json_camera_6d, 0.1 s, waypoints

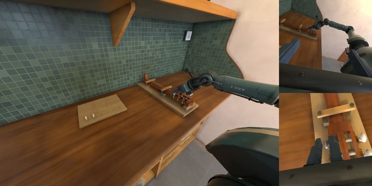R 235 -11 618, -41 27 87, 82 -30 49, 17. L -287 -25 130, 88 -13 46, 47 30 -83, 110. Base. Head -26 32. Camera 429, 0 -85 -53
{"right": {"position": [0.235, -0.011, 0.618], "rotation": [-0.398, -0.912, 0.098, 0.819, -0.305, 0.486], "gripper": 0.017}, "left": {"position": [-0.287, -0.025, 0.130], "rotation": [0.028, -0.946, -0.322, 0.474, 0.296, -0.829], "gripper": 0.110}, "base": [0.000, 0.000, 0.000], "head": [-0.453, 0.558]}

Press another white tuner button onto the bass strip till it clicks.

{"right": {"position": [0.235, -0.017, 0.614], "rotation": [-0.399, -0.912, 0.098, 0.824, -0.309, 0.475], "gripper": 0.030}, "left": {"position": [-0.287, -0.025, 0.130], "rotation": [0.028, -0.946, -0.322, 0.474, 0.296, -0.829], "gripper": 0.110}, "base": [0.000, 0.000, 0.000], "head": [-0.453, 0.557]}
